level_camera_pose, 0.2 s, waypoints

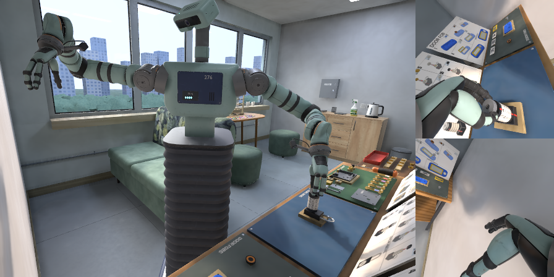R -471 22 646, 0 100 0, -3 0 -100, 81, tips 13 -10 103, 18 89 104, 3 90 105. L 358 323 625, 1 100 1, 16 -2 99, 20, tips 13 -21 104, 20 -53 106, 5 -53 105. Base. Camera 421, 1 25 97, 100 -4 0
R382506411500600500497500400081t500500500i500500500m500500500 L590581406501600501516498599020t500500500i500500500m500500500 B500500500

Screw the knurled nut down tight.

R382505411 L590581406500600501559499581005t499487497i498509497m500504498
